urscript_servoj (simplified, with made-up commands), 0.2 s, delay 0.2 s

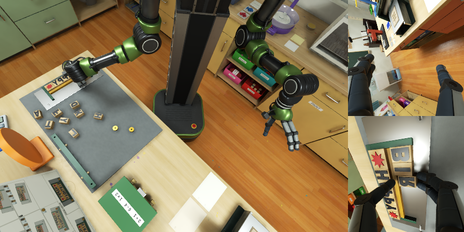R joints 71 -1 77 -59 -61 -92, 99 -650 41, -21 -21 -96, 69 66 -29, 45, tips 0 -31 145, 12 31 147, -12 31 147. L joints 10 -12 124 0 -100 -1, 495 295 251, 77 14 -62, -61 -9 -78, 126, tips 0 75 145, 12 -74 147, -12 -74 147. Torso joints 766. Base. Camera 679 -203 869, -41 10 -91, 2 99 10
right: servoj([1.2478, -0.0188, 1.3515, -1.0380, -1.0682, -1.6014])
right: rq_move(164)
right: set_thumb([0.000, -0.031, 0.145])
right: set_index([0.012, 0.031, 0.147])
right: set_middle([-0.012, 0.031, 0.147])
left: servoj([0.1773, -0.2135, 2.1658, -0.0070, -1.7474, -0.0144])
left: rq_move(0)
left: set_thumb([0.000, 0.075, 0.145])
left: set_index([0.012, -0.074, 0.147])
left: set_middle([-0.012, -0.074, 0.147])
set_torso([0.766])
set_base([0.000, 0.000, 0.0000])

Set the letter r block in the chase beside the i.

right: servoj([1.2670, -0.0090, 1.3426, -1.0376, -1.0531, -1.6127])
right: set_thumb([0.000, -0.032, 0.145])
right: set_index([0.012, 0.030, 0.147])
right: set_middle([-0.012, 0.030, 0.147])
set_base([0.000, 0.000, -0.0005])
